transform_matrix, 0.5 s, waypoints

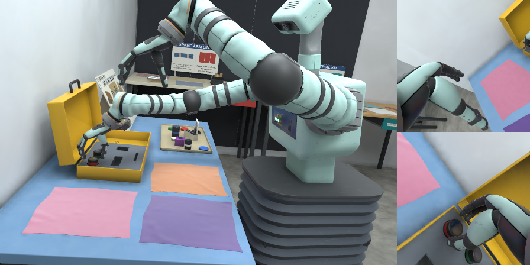R 693 -127 72, 0 0 -100, 99 10 0, 45, tips 13 10 104, 18 68 106, 3 68 106. L 548 154 371, 0 0 -100, -100 0 0, 81, tips 13 10 103, 18 -89 104, 3 -90 105. Base. Camera 566 955 488, -19 -94 -28, -98 17 11
right matrix: -0.102 0.995 0.005 0.693 0.995 0.102 -0.002 -0.127 -0.002 0.005 -1.000 0.072; gripper: 0.045; thumb: 0.013 0.010 0.104; index: 0.018 0.068 0.106; middle: 0.003 0.068 0.106
left matrix: 0.001 -1.000 -0.002 0.548 -1.000 -0.001 0.000 0.154 0.000 0.002 -1.000 0.371; gripper: 0.081; thumb: 0.013 0.010 0.103; index: 0.018 -0.089 0.104; middle: 0.003 -0.090 0.105
base: 0.000 0.000 0.000

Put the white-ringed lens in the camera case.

right matrix: -0.110 0.994 0.006 0.667 0.994 0.110 -0.002 -0.148 -0.003 0.006 -1.000 0.129; middle: 0.004 0.068 0.106
left matrix: 0.001 -1.000 -0.001 0.548 -1.000 -0.001 0.000 0.154 0.000 0.001 -1.000 0.371
